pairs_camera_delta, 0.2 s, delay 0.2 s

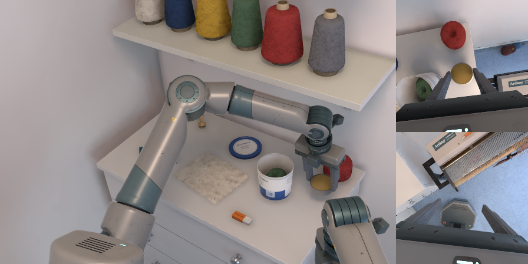R 291 356 1029, 10 78 62, 21 59 -78, 128. L 365 144 1416, 23 65 73, 77 33 -54, 69. Camera 1113, -10 -78 -62

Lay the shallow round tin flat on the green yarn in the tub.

R: position x=+0 y=+0 z=+0 rotation rx=+0.1 ry=+0.1 rz=-0.1 | L: position x=-67 y=-60 z=-30 rotation rx=-0.4 ry=+0.3 rz=+0.6 grip=-5
